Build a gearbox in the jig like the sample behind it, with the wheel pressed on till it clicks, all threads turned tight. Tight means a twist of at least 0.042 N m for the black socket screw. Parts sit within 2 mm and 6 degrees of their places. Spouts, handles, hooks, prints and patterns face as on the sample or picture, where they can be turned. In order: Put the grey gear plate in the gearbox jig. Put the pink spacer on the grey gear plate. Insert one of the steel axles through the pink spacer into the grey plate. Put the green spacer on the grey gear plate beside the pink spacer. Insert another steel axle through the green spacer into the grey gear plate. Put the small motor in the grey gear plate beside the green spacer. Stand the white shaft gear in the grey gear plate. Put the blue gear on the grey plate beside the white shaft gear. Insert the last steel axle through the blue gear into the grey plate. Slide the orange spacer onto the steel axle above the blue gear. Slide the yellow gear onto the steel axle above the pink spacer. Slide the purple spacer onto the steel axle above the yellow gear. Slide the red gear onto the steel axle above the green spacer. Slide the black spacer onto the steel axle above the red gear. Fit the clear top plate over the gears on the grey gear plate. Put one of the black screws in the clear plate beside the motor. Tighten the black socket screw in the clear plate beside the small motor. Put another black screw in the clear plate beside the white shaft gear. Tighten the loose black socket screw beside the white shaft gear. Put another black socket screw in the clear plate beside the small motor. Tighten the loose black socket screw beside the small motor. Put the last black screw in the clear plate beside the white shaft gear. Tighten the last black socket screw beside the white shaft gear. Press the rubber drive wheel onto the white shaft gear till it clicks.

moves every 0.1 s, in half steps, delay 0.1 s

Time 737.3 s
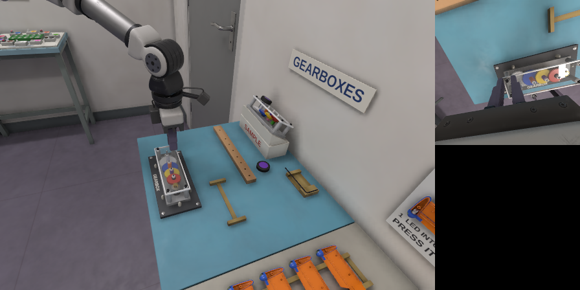C539 R479598370500600500553500415015e401503398

R500500500500380500500
R500500500500382500500
R500500500500382500500
R499500499500382500500
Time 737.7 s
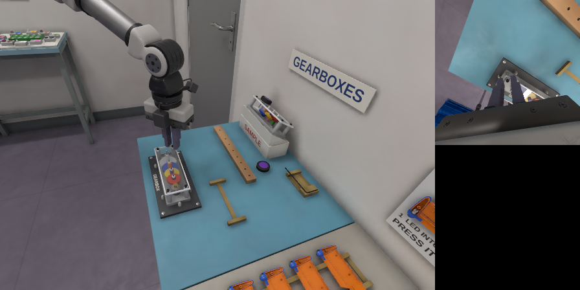C539 R479598370500600500598500482015e402500397

R500500500500380500500
R500500500500380500500
R500500500500388500500
R500500500500428500500
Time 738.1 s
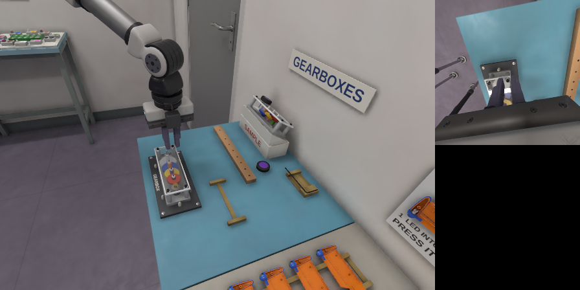C539 R479598370500600500580500560015e403497396

R500500500500470500500
hold
R500500500500500500485
hold
